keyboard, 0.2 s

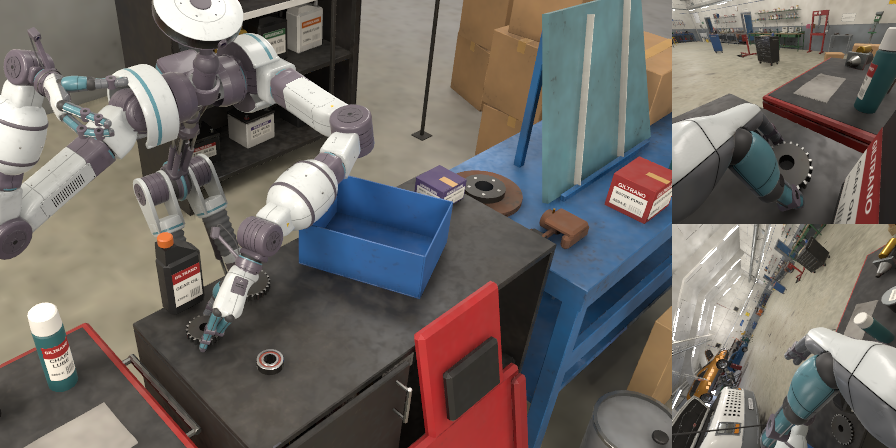R -460 713 1370, 100 4 -3, -4 25 -97, 119, tips 21 -14 152, 30 130 154, 6 130 155. L -266 1198 1181, -49 87 -2, -7 -1 100, 58, tips 23 -2 154, 23 -108 158, 9 -54 80. Camera 1217, 2 60 80, 100 -3 0

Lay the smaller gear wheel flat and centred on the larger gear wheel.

L> r4 w1 x15
